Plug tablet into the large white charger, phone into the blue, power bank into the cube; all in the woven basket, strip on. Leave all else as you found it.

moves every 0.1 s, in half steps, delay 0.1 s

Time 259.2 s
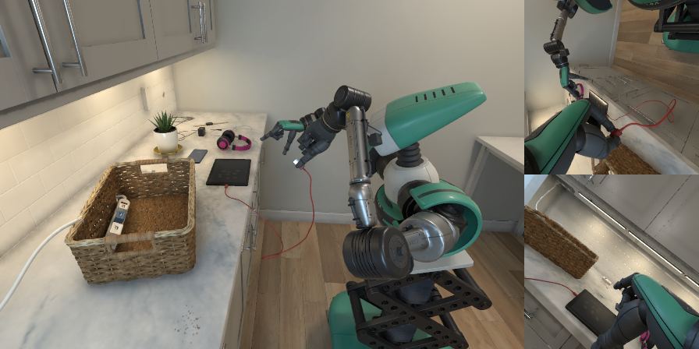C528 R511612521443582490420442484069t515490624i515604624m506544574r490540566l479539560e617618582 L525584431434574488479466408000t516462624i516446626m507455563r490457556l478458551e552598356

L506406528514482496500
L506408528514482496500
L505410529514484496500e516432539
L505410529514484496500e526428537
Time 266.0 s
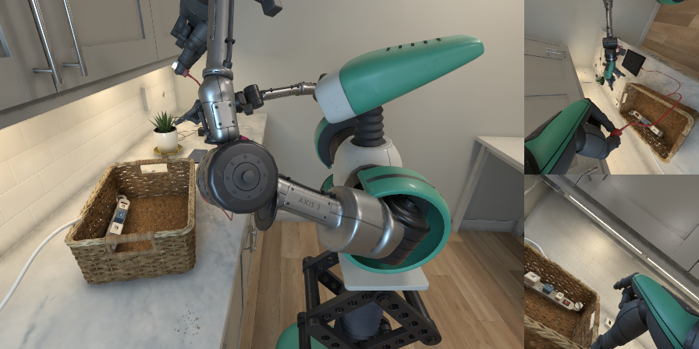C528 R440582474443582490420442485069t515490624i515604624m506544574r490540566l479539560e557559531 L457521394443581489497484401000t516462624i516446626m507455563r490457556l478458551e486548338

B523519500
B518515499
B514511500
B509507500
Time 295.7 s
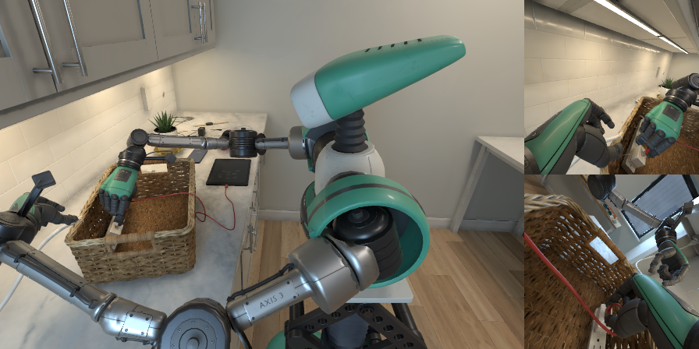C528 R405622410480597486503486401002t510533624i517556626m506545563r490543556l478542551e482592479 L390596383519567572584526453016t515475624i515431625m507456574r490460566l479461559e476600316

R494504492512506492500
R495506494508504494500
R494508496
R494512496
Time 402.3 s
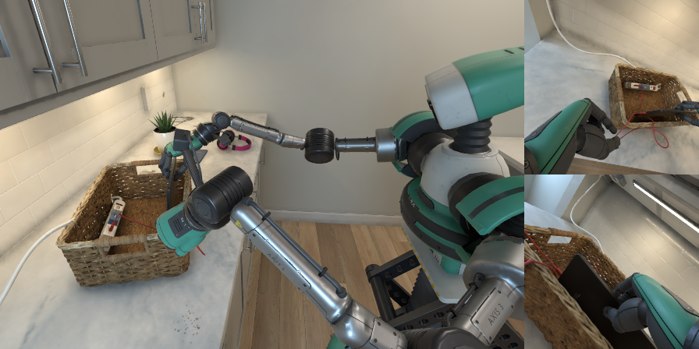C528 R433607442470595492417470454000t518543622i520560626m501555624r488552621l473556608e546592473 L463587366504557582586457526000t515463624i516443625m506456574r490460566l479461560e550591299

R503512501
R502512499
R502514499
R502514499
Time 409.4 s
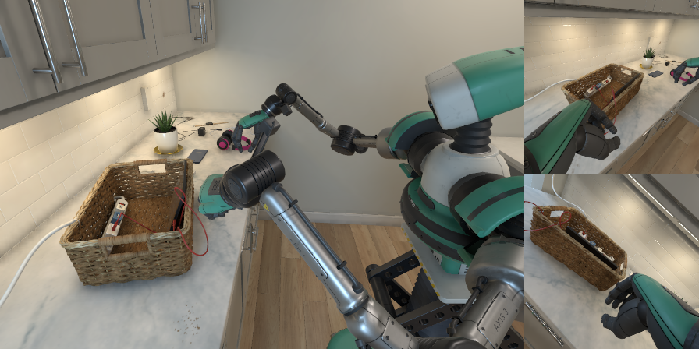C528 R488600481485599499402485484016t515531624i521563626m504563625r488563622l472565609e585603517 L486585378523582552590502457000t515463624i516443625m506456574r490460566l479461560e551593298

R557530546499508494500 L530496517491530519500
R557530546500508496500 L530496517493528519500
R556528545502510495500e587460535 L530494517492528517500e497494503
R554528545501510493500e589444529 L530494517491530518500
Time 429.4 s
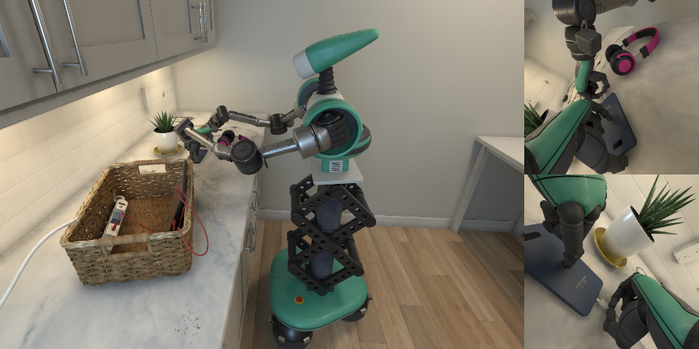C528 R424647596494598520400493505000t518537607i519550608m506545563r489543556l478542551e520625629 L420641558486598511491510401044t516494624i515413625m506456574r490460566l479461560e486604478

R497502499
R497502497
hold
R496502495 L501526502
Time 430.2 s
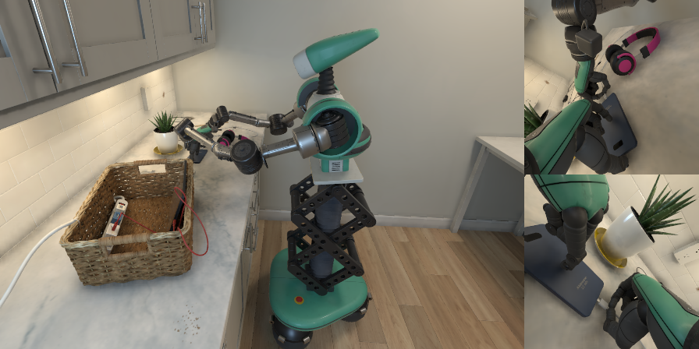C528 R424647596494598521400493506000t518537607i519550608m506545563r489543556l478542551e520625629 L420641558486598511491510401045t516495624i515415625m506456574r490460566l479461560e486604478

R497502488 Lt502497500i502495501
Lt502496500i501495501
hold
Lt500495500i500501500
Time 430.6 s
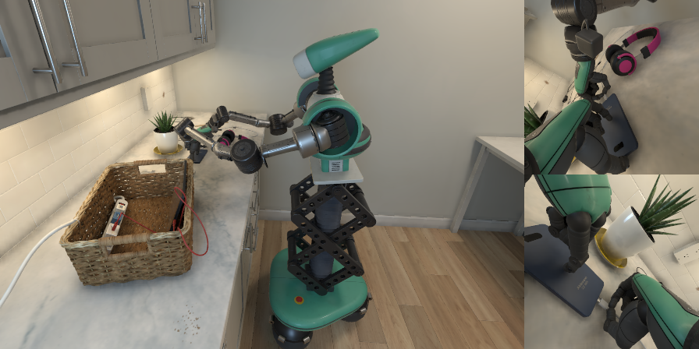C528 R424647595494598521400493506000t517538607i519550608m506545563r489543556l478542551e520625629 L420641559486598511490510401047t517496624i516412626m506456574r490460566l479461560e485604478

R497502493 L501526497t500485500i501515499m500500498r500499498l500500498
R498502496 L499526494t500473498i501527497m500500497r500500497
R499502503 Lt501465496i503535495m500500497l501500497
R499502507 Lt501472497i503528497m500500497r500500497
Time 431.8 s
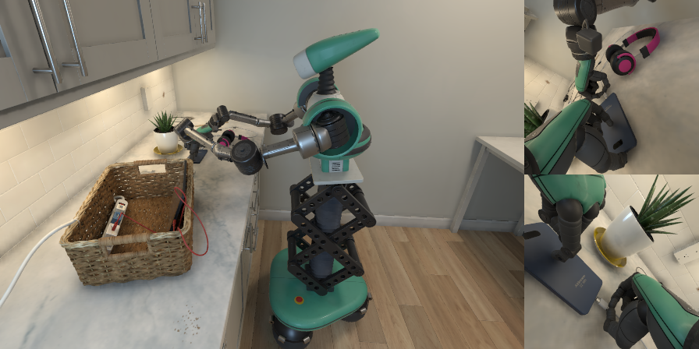C528 R424647596494598520400493505000t517537607i519550608m506545563r489543556l478542551e520625630 L420641557486598512491510401034t516490625i514426624m506456565r490460558l479460553e486605477

Lt499498500i501492501m500501503l500500502
Lm500501503r500500503l501501503
Lt499499500i501491501m500500503
R497504503 Lr500500502
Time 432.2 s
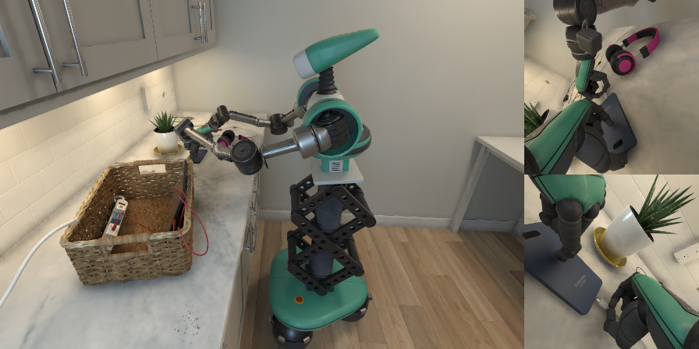C528 R424647596494598520400493505000t517537607i519550608m506545563r489543556l478542551e520625630 L420641557486598512491510401034t516491625i514426624m506456569r490459561l479460555e486605478

Lm500500502r500500502l500500501
Ll500500501
Ll500500501
Lm500500501
R496502502 Lr500500501
R496500500 Lm500500501
R497500499
R497502499
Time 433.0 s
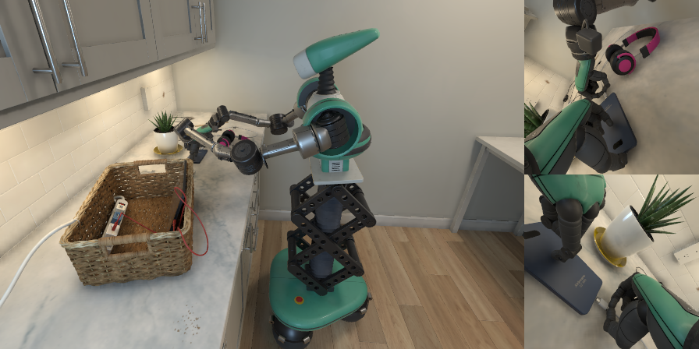C528 R424647596494598520400493505000t517537607i519550608m506545563r489543556l478542551e520625630 L420641557486598511491510401035t516491625i514426624m506456572r490459564l478461557e486604478

Ll500500501
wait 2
R496502502
R496502500
hold
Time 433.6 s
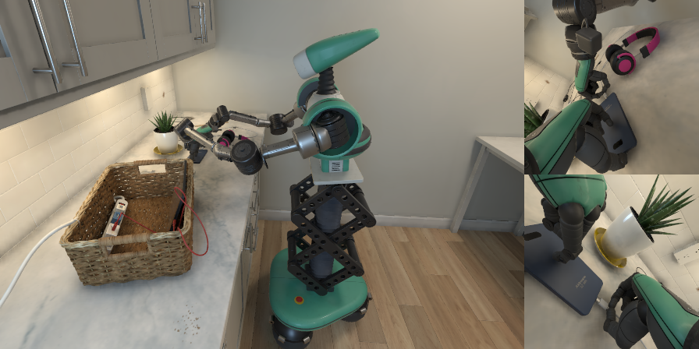C528 R424647596494598520400492505000t517537607i519550608m506545563r489543556l478542551e520625629 L420641557486598511491510401035t516491625i515426624m506456572r490459564l478461558e486604478

R496502500
R497502497
hold
R497502497
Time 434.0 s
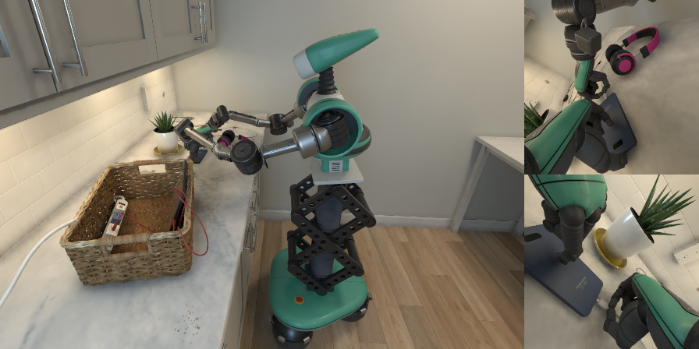C528 R424647595494598521400493505000t517538607i519550608m506545563r489543556l478542551e520625629 L420641557486598511491510401035t516491625i515426624m506456572r490459564l478461558e486604478

R497502497
R497504495 L502526504
R496504491 L501526506
R497502488 L502526508
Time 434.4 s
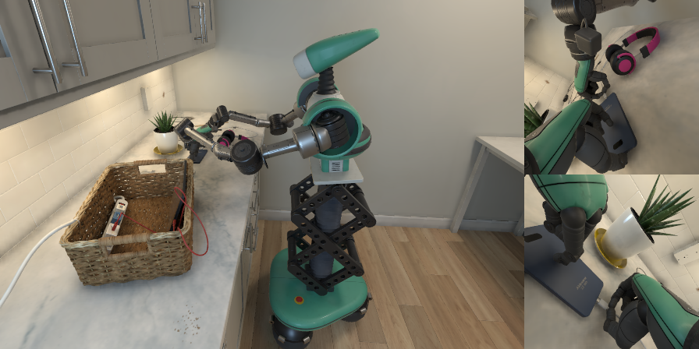C528 R424647595494598521400492505000t517538607i519550608m506545563r489543556l478542551e520625629 L420641558486598511491510401035t516491625i515427624m506456572r490459564l478461558e486604478

R498502486
R498502486 L503526505
hold
hold
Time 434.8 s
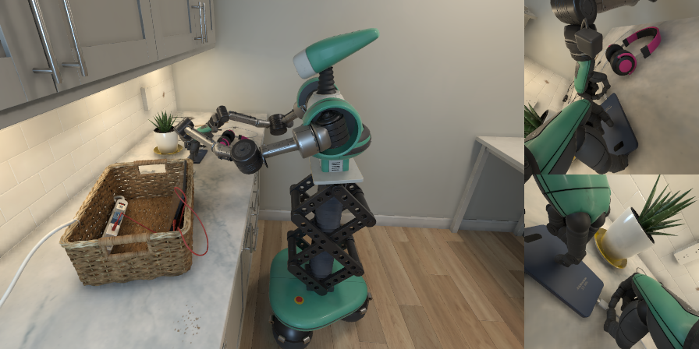C528 R424647595494598521400492506000t517538607i519550608m506545563r489543556l478542551e519625628 L420641558486598511491510401037t516494625i515428623m506456572r490459564l478461558e485604478

R498502490 L501526502
R497502493 L502526499
R497502495
R498502496
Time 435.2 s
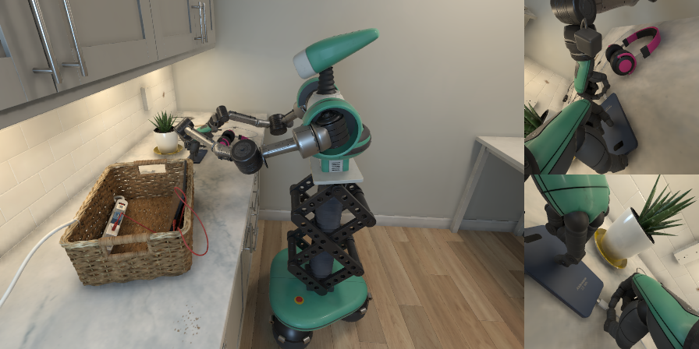C528 R423647595494598521400493505000t517538607i519550608m506545563r489543556l478542551e519625629 L420641558486598511491510401036t515493625i515427623m506456572r490459564l478461558e486604478

hold
R496504495
hold
hold
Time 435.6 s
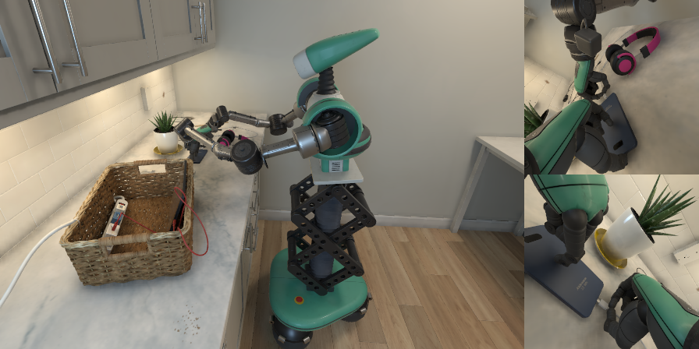C528 R423647595494598521400493505000t517538607i519550608m506545563r489543556l478542551e519625629 L420641558486598511491510401036t515492625i515426623m506456572r490459564l478461558e486604478

hold
R498502490t505525481i506478479 L502526504
R499502487t505529477i507475475 L501526506
R499502483t506529476i507475474 L502526508
R500502480i507474474 L502526510
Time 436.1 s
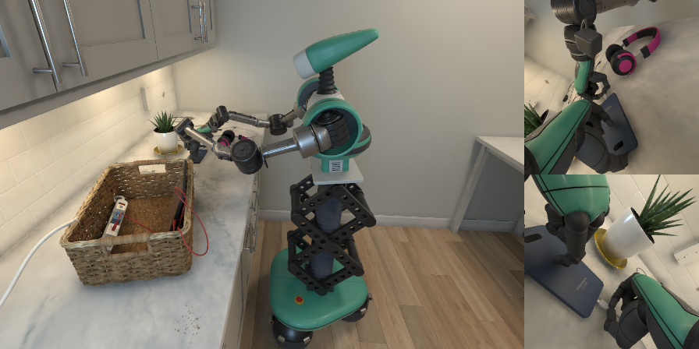C528 R424647595494598521400492506000t517539607i519551609m506545563r489543556l478542551e519625628 L420641558486598511491510401037t515494625i515428623m506456572r490459564l478461558e485604478

R498502477t506529475 L502526510
R499502474i508473473 L502526510
hold
hold
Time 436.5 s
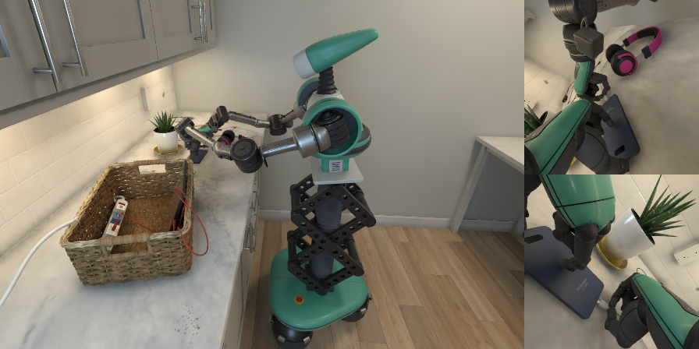C528 R424647594494598521400492506000t516540608i519552609m506545563r489543556l478542551e519625628 L420641559486598511491509401043t514500624i515427623m506456572r490459564l478461558e485604479

hold
hold
hold
R497502488t506526477i507473474 L502526499
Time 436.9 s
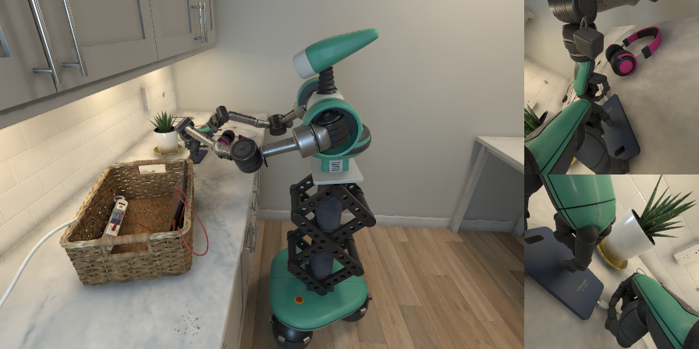C528 R424647594494598521400492506000t516540608i519552609m506545563r489543556l478542551e519625628 L420641559486598511491509401043t514500624i515427623m506456572r490459564l478461558e485604479

R497502497t506525478i507474475 L501526493
R497502503t506524479i507474477 L500526491
R500500509i506475477 L499526494
R500500513t505524480i506476478 L501526497
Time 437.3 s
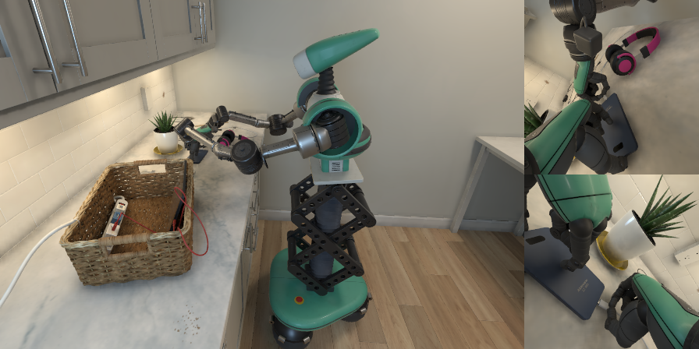C528 R424647594494598520400493505000t517540608i519551609m506545563r489543556l478542551e519625628 L420641558486598511491510401040t514494625i514421624m506456572r490459564l478461558e486605478

R499500516 L500526500
R499500516
R500500513t505523481i506478480 Lt501499500i501496501m500500502r500500502l501500501
Lt501501500i501494501
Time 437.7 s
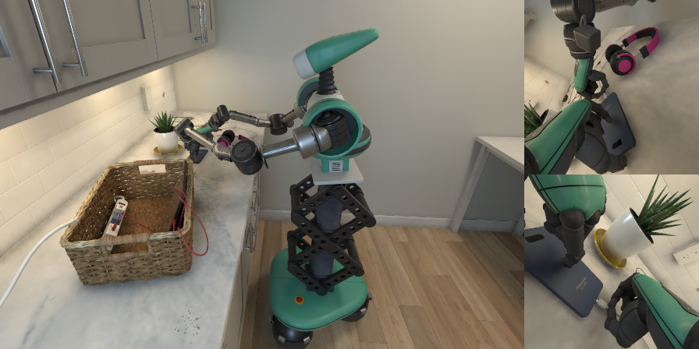C528 R424646596494598521400493505000t517540608i519550609m506545563r489543556l478542551e520625630 L420642558486598511491510401042t514493625i514416625m506456572r490459565l478461558e486605478

Lt502501500m500500502
Rt504520485i505481484m500501499r500501499 Li502493501r500501501
Rt503516489i504484488m500501498r500501498l500501499 Li502493501
R497504503500502500500t502512492i503487491
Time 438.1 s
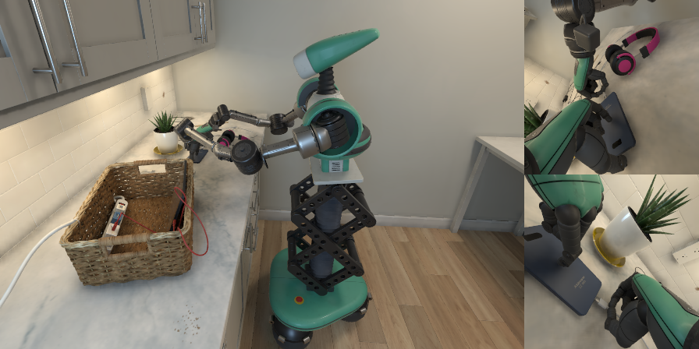C528 R424646597494598520400492505000t517540608i519550609m506545563r489543556l478542551e520625630 L420642558486598511490510401043t514493624i514414625m506456574r490460566l479461559e486605478

R500506509500506504500r500500499e508498507 Lt502501500i502494501
R502508514497512508500t502510493i502489492m500500501r500500501l501500501e514502511
R502506510495512509500m500499502l501499501 Lt503501500
R501506502496508506500t502511493r500500502l501499502 Li503500500
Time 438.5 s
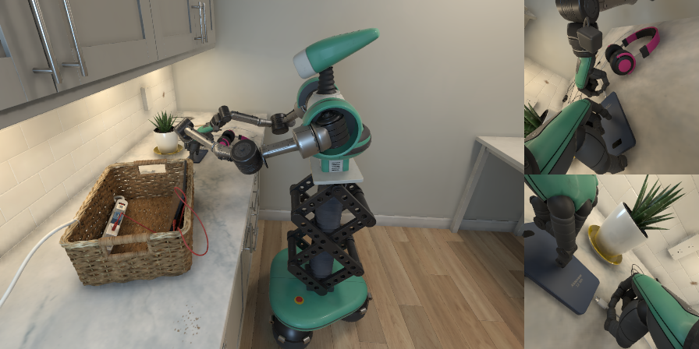C528 R425647598491598520401489511000t517539608i520550609m506545562r490543555l478542550e522625631 L420642558486598511491510401046t514494624i514409626m506456574r490460567l479461559e486604478

hold
R497504497t502512492i502488491m500500501 Li503501499
R497502497t502513492i502487491 Li502502499
Rt502514491i502487490 Li502503500
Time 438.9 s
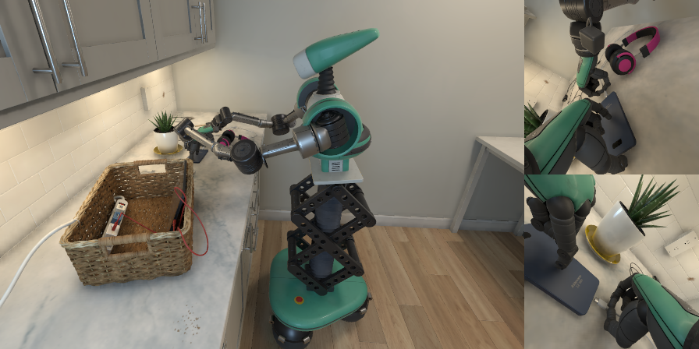C528 R425647598489598519402487513000t517539608i520550609m506545564r490543557l478542552e523626631 L420642558486598510491509401046t515494624i515409625m506456574r490460567l479461559e486604478

R497502499i503486490
Rt502515490i503486489 Li502504501
Ri503485489 Lt503499500
Rt503516489 Li502505501
Ri504484488m500500499r500500499 Li502506501
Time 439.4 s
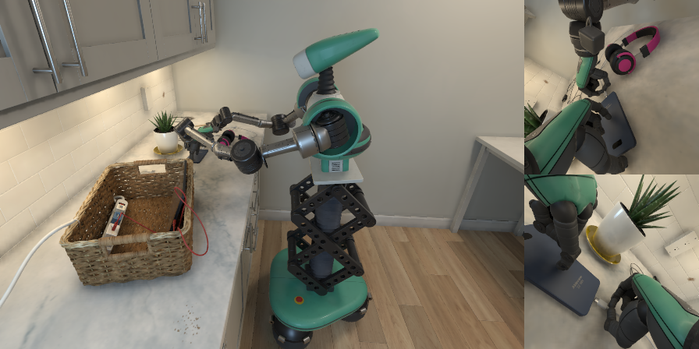C528 R425647598489598519402487513000t517539608i519550609m506545564r490543557l478542552e523626631 L420642558486598510491509401047t515495624i515409625m506456574r490460567l479461559e486604478

Rt503517488i504484487l500500499
Rt503518488 Lt503498501i502507501
R497502499i504483487
Rt503519487i504483486 Li502508502
Ri504482485 Lt503497500i502508501
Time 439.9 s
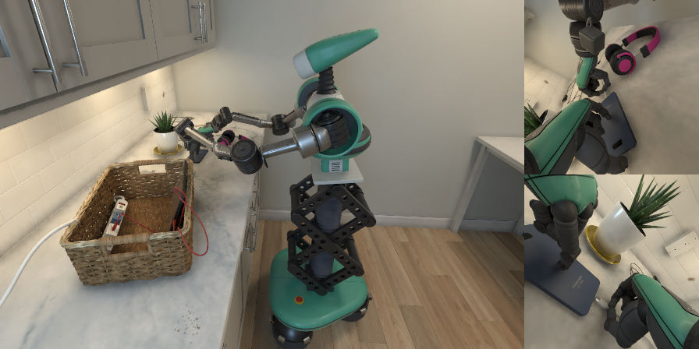C528 R425647597489598519402487513000t517539608i519550609m506545563r490543556l478542551e523626631 L420642558486598510491509401047t515495624i515410625m506456574r490460567l479461559e486604478

hold
Rt504520486 Lt504497500i503509500
R498500501t504521485i505481484
R499498498 Lt504496501
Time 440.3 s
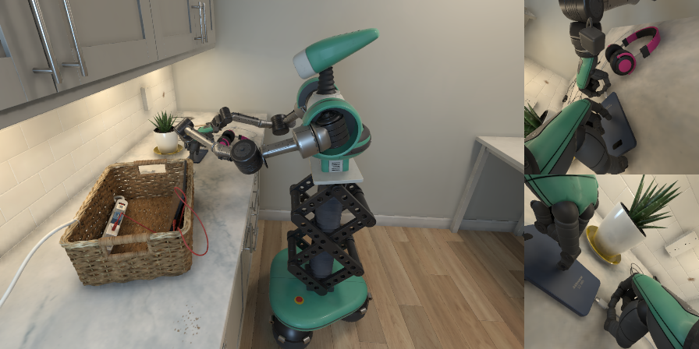C528 R425647597489598519402487513000t517539608i519550609m506545563r490543556l478542551e523626631 L420642558486598511491510401047t515495624i515410625m506456574r490460567l479461559e486604478

R501498497i505480483 Li502510501
R498500496t504522484 Lt503495500
Li502510501
Rt504523483i505480482 Lt503495500i502511501
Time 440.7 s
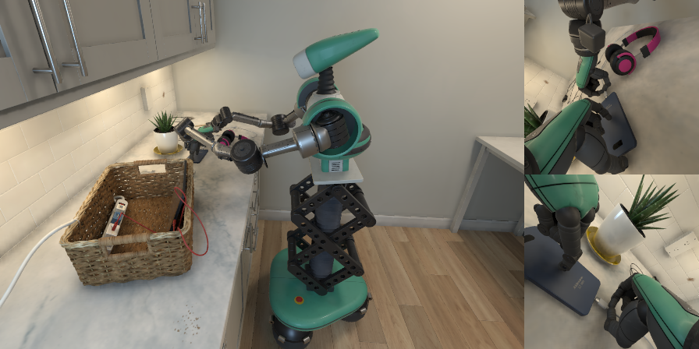C528 R425647597489598519402487513000t517539608i519550609m506545563r490543556l478542551e522626631 L420642558486598511491509401046t515495624i515411625m506456574r490460567l479461559e486604478

Lt503495500
Ri505479481
Rt504524482 Li503512501
Ri506478480
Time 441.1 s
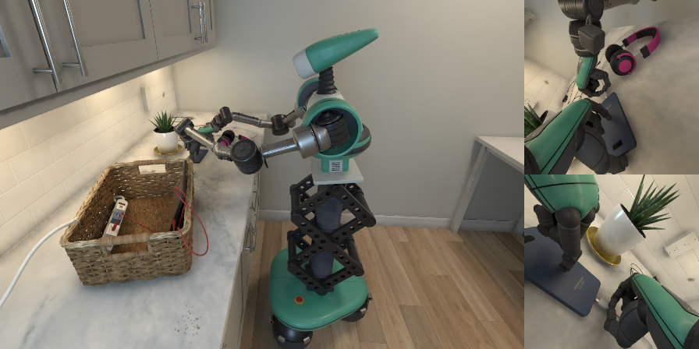C528 R425647597489598519402487513000t517539608i519550609m506545563r490543556l478542551e522626631 L420642558486598511491510401045t516494624i515411626m506456574r490460567l479461559e486604478

R497500499 Lt503496501
Li503512500
R497500497
R497502497 Li503513500
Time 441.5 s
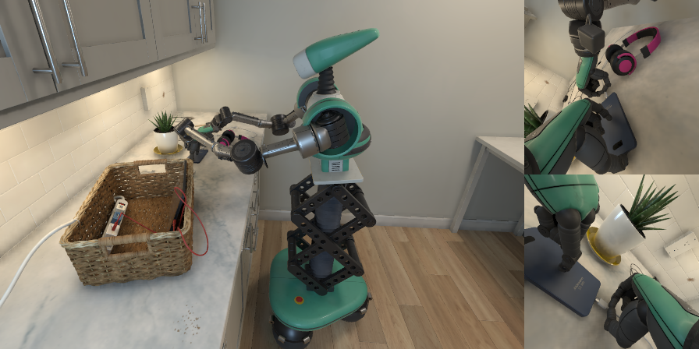C528 R425646597489598519402487513000t517539608i519550609m506545563r490543556l478542551e522626630 L420641558486598511491510401044t516493625i515412626m506456574r490460567l479461559e486604478

R497502497
R498502496
R498502496 Lt502497500
R497502495
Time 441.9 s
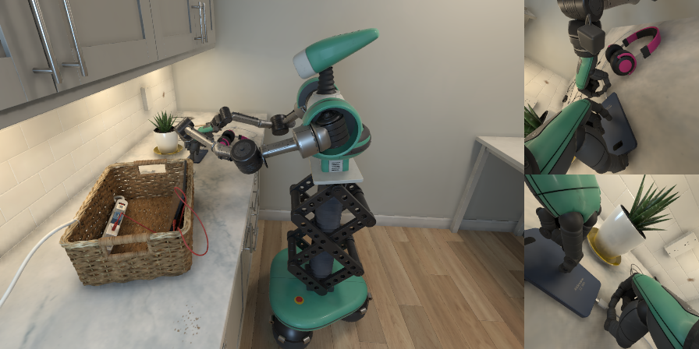C528 R425646596489598519402487513000t517539608i519550609m506545563r490543556l478542551e522626630 L420641559486598511491510401044t516494625i515412626m506456574r490460567l479461559e486604478

R497502493 L500526496
R497502488 L501526497
R498502486 L502526499i502512500
hold
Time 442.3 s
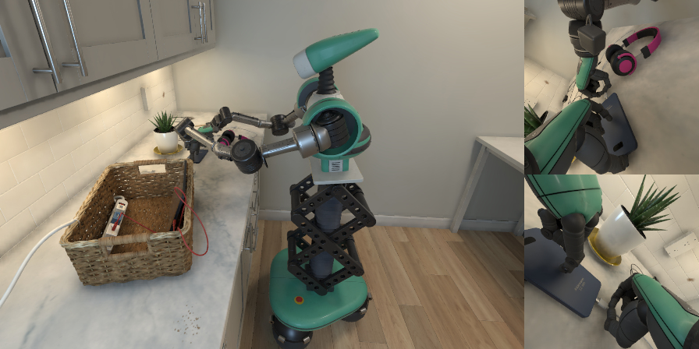C528 R425646596489598519402487514000t517539608i519550609m506545563r490543556l478542551e522626630 L420641559486598511491510401044t516495624i515414625m506456574r490460567l479461559e486604479

Li502509500
Lt502494500
Lt502493500i502508500
Li502507500
R498500490 Lt502492500i502506500
R498500496 L499526494
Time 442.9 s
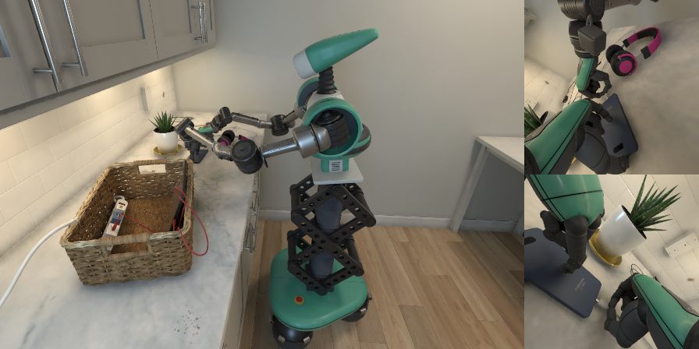C528 R425646596489598519402487514000t517539608i519550609m506545563r490543556l478542551e522626630 L420641559486598511491510401045t516496624i515415625m506456574r490460567l479461559e486605479

R498500501 L500526491t503492501i503506501
R498502505 Lt503492500i503506501
R496504506
R496504506 L500526496i502508501
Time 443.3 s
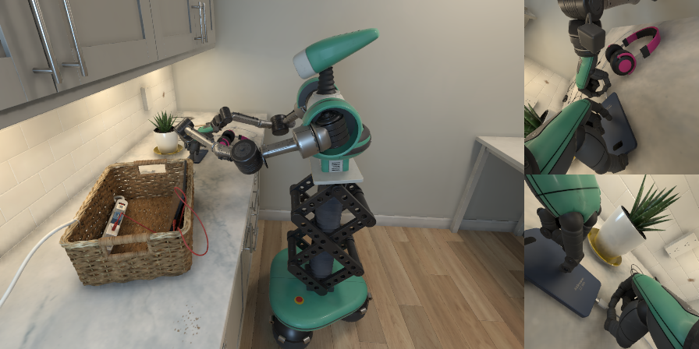C528 R425647596489598519402487513000t517539608i519550609m506545563r490543556l478542551e522626630 L420642558486598511491510401043t516492624i515412625m506456574r490460567l479461559e486604478

R495504504 Lt502495500
R496504502 Li502509501
Lt502495501
hold
Li502510501
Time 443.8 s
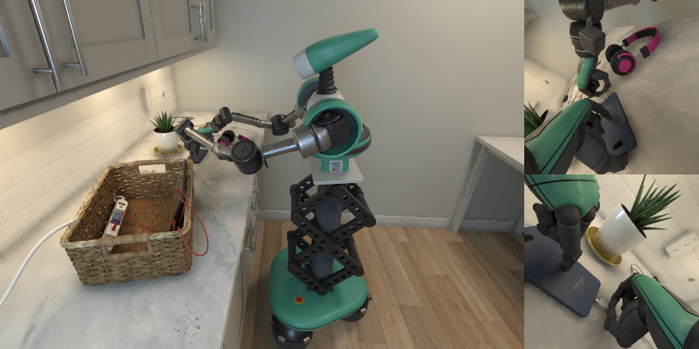C528 R425647596489598519402487513000t517539608i519550609m506545563r490543556l478542551e522626630 L420642558486598511491510401043t516492624i515412626m506456574r490460567l479461559e486604478

Lt503496500
L501526497t502496500
hold
hold
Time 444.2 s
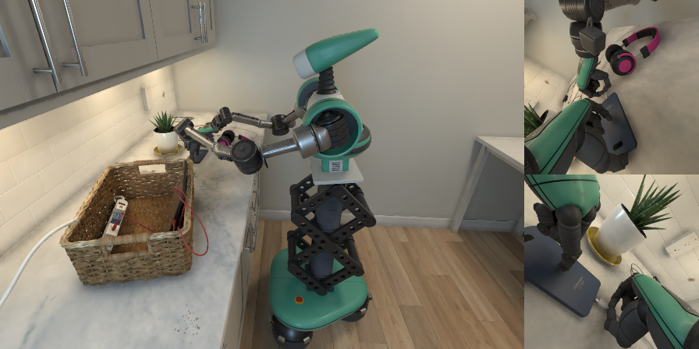C528 R425647597489598519402487513000t517539608i519550609m506545563r490543556l478542551e522626630 L420641558486598511491510401043t516492625i515412626m506456574r490460567l479461559e486605478

Rt504520485i505482484m500501499r500500499 Lt502497500i501510500
Rt503516489i504485488m500501498r500501498l500501499
Rt502512492i503488491m500501499
R497502499r500501500 Li502510500
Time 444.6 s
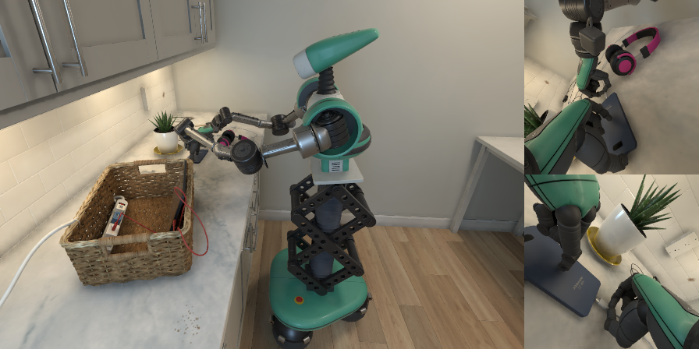C528 R425647597489598519402487513000t517539608i519550609m506545562r490543555l478542551e522626630 L420641558486598511490510401043t516493624i515413626m506456574r490460567l479461559e486605478

R497504497t502511493i502490492m500499501r500500501l501500501
Rt502510494i502490493m500499502r500499502l501499502
Rt502511493i502490492 Lt503497500
R497502499i502489492m500500502 Li503509500
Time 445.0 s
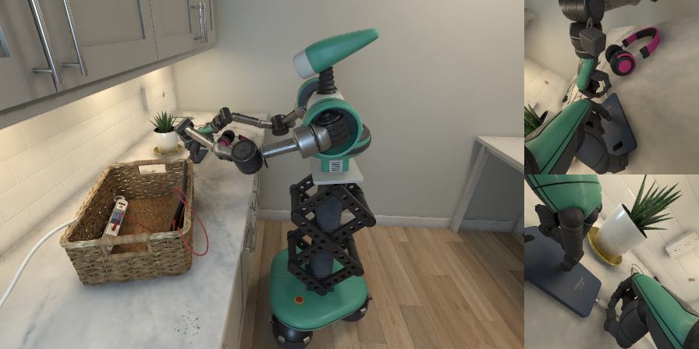C528 R425647596489598519402487513000t517538608i520550609m507545563r490543556l478542551e522626630 L420642558486598511490510401043t516493624i515413625m506456574r490460567l479461559e486605478

Rt502512492i502489491
Rt502513492i502488491
hold
Rt502514491i503487490
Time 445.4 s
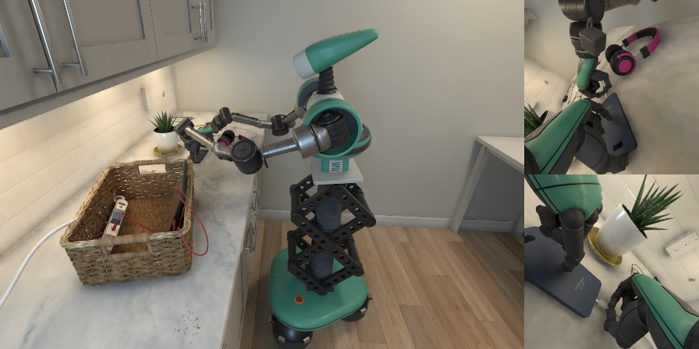C528 R425647596489598519402487513000t517538608i520550609m507545564r490543557l478541552e522626630 L420642558486598511491510401044t516493624i515413625m506456574r490460567l479461559e486604478

Rt502515491
R497500499i503486489
Rt503516490
Ri504485488
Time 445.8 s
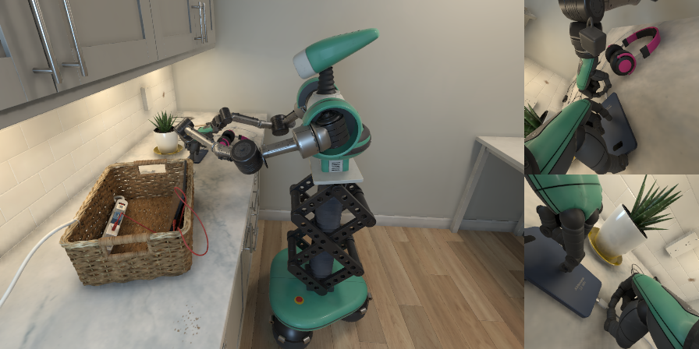C528 R425647596489598519402487513000t517538608i519550609m507545564r490543557l478541552e522626630 L420642558486598511491510401044t516493624i515413625m506456574r490460567l479461559e486604478

Rt503517489
Ri504484487m500500499
Rt503518488
Ri504483486
Rt503519487
Ri504483485 Li502510501
Rt503520486i504482485 Lt502496501
R500500500t504521485i505482484r500500499
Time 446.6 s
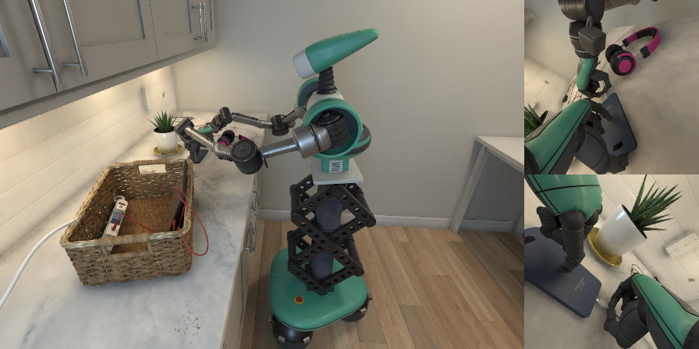C528 R425647596489598519402487513000t517538608i519550609m507545563r490543557l478541552e522626630 L420642558486598511491510401044t516493624i515413625m506456574r490460567l479461559e486605478

Ri505481484l500500499
Rt504522484i505481483
Ri505480483
Rt504523483i505480482
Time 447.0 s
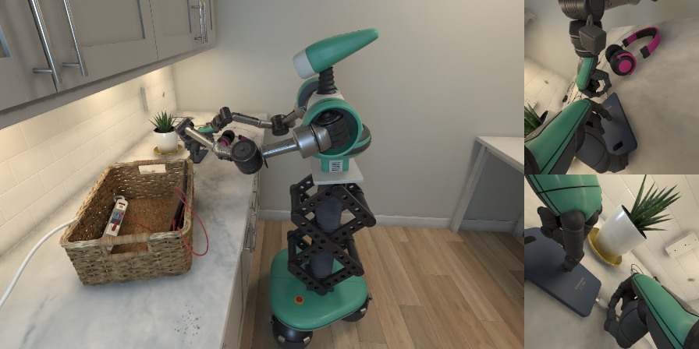C528 R425647596489598519402487513000t517539608i519550608m507545563r490543556l478541551e522626630 L420641558486598511491510401043t516493625i515413626m506456574r490460567l479461559e486604478

Lt502497500
Rt504524482i505479481
hold
hold
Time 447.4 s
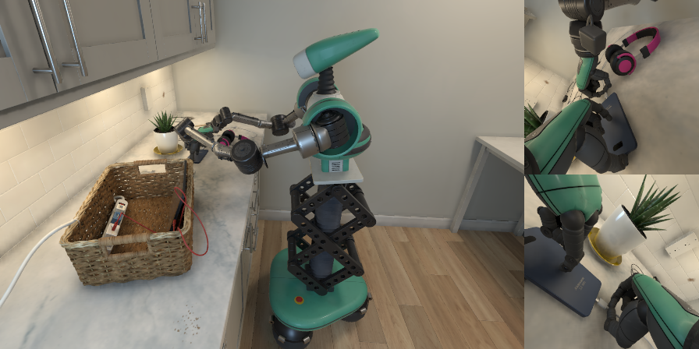C528 R425647596489598519402487513000t517539608i519550608m507545563r490543556l478541551e522626630 L420641558486598511491510401043t516493625i515413626m506456574r490460567l479461559e486604478

hold
Ri505479480 Lt502498499
R496502500m500500499
hold
R497502499 Lt502497500i502509500
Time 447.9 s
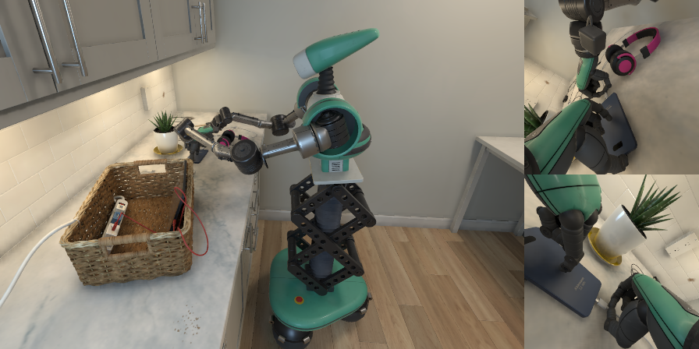C528 R425647596489598519402487513000t517539608i519550608m507545563r490543556l478541551e522626630 L420642558486598512491511401044t516494624i515413626m506456574r490460567l479461559e486605478

R497502497
R497502497
R497502495
R497502493 L499524498t502496501
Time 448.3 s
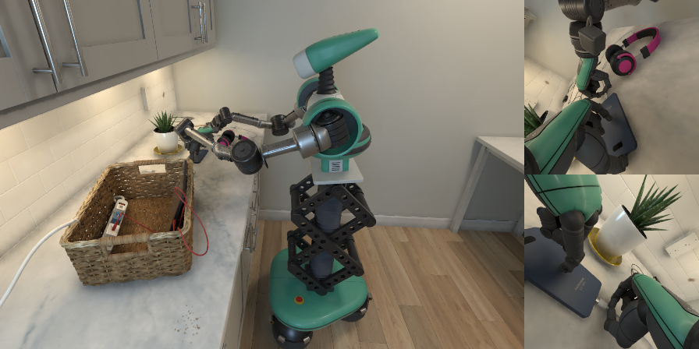C528 R425647596489598519402487513000t517539608i519550608m507545562r490543556l478541551e522626630 L420642558486598512490510401044t516494624i515413625m506456574r490460567l479461559e486605478

R497502488 L500524500
R496502486 L501524502t502495501
hold
Lt502493501i502506501
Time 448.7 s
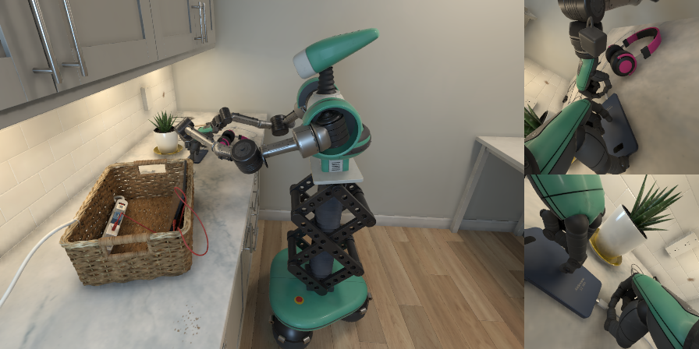C528 R425647596489598519402487514000t517539608i519550609m507545562r490543556l478541551e522627629 L420641559486598511490510401045t516496624i515416625m506456574r490460567l479461559e486604479

Lt502492500i502505501
Lt502491500i502504501
Rt505527478i506476477
R500502485t506529475i507475474 Lt502491500i502503501
R499502483i507474473 L501526502t502491500
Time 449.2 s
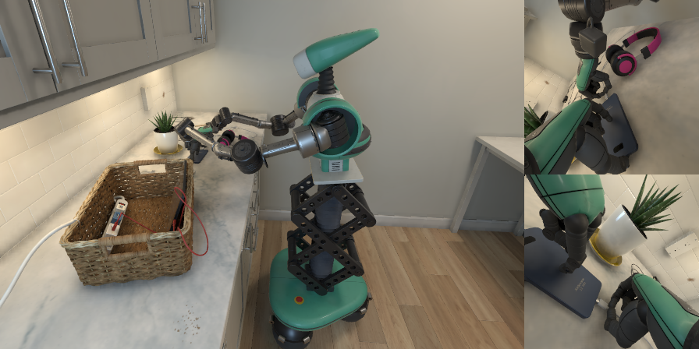C528 R425647596489598519402487514000t517539608i519550609m507545562r490543556l478541551e522627629 L420641559486598512491510401045t517496624i515415625m506456574r490460567l479461559e486605479

R498502481t506529474 Lt502490500i502503501
R497502479 L502526504i502502501
R498504477 Li502501501
L502526504t502488500i502500500
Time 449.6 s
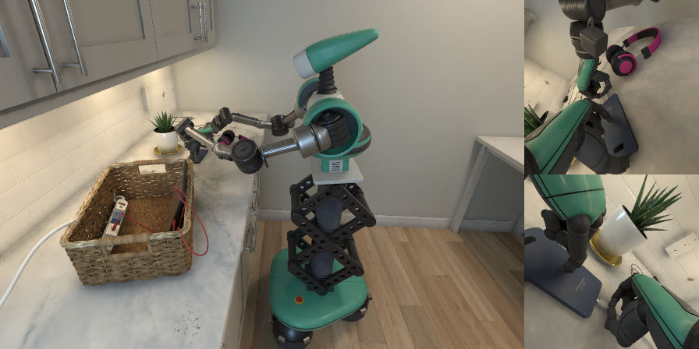C528 R425647595489598519402487514000t516540608i519551609m507545562r490543556l478541551e522627629 L420641559486598512491510401045t517496624i515416626m506456574r490460567l479461559e486605479

Li502498500
Lt503486500i502497500
Lt502485501i501496501
Lt502484501i501495501
